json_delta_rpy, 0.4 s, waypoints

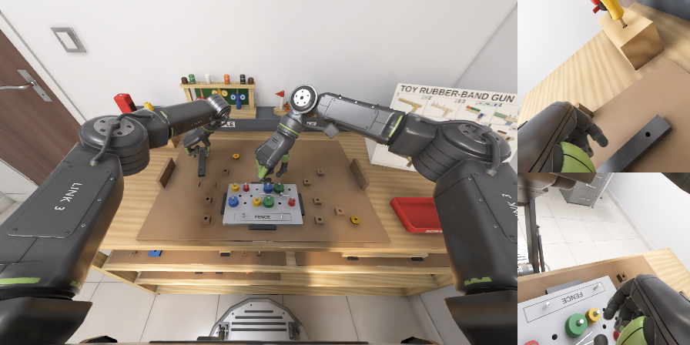R 440 -41 113, -4 -3 -100, -58 81 0, 9, tips 17 30 107, 18 64 108, 6 43 74, -10 40 65, -21 40 59. L 627 233 50, 0 0 -100, 4 -100 0, 19, tips 15 -23 124, 15 -71 125, 7 -44 75, -10 -40 66, -22 -40 59. Base. Head 0 46. Camera 105 0 491, 69 0 -72, 0 -100 0

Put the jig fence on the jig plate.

{"right": {"position": {"x": -9.8, "y": -46.8, "z": 5.3}, "rotation": {"roll": 0.5, "pitch": -0.5, "yaw": -31.7}, "thumb": {"thumb_x": -0.1, "thumb_y": 0.4, "thumb_z": -0.7}, "index": {"index_x": 0.0, "index_y": -0.2, "index_z": -0.1}, "middle": {"middle_x": 0.0, "middle_y": 0.3, "middle_z": -0.2}, "ring": {"ring_x": -0.2, "ring_y": -0.2, "ring_z": 0.3}, "little": {"little_x": 0.2, "little_y": 0.2, "little_z": -0.3}}, "left": {"position": {"x": 0.8, "y": -0.9, "z": -5.8}, "rotation": {"roll": 0.0, "pitch": 0.1, "yaw": 9.0}, "thumb": {"thumb_x": 0.1, "thumb_y": 0.1, "thumb_z": 0.0}, "index": {"index_x": -0.1, "index_y": 0.5, "index_z": -0.3}, "middle": {"middle_x": 0.0, "middle_y": 0.0, "middle_z": 0.1}, "ring": {"ring_x": 0.0, "ring_y": 0.1, "ring_z": -0.6}, "little": {"little_x": 0.2, "little_y": 0.0, "little_z": -0.6}}, "base": {"forward": 0.0, "left": 0.1, "turn_left": 0.0}}
